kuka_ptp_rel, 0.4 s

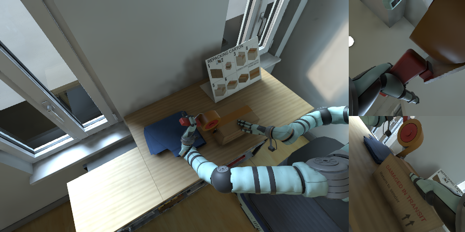R joints 46 1 -71 100 22 -105 101, 371 155 79, 26 9 -96, 91 32 27, 25, tips 46 87 62, 22 120 82, 4 129 85. L joints 48 70 -81 64 37 128 -59, 535 457 297, 89 -12 44, 45 28 -85, 3, tips 10 -12 107, 16 -28 69, 3 -29 70. Torso joints 279. Base. Camera 120 683 983, 52 -20 -83, -46 -89 -7

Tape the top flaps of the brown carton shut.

R: GRIP(9.7)
R: SET_index({index_x 0.1, index_y 0.1, index_z -0.9})
L: PTP_REL {A1 -0.41, A2 -0.92, A3 0.39, A4 -1.04, A5 -0.40, A6 0.78, A7 -0.07}
L: GRIP(0.0)
L: SET_thumb({thumb_x 2.6, thumb_y -0.1, thumb_z 0.1})
L: SET_middle({middle_x 0.3, middle_y 0.8, middle_z -1.6})
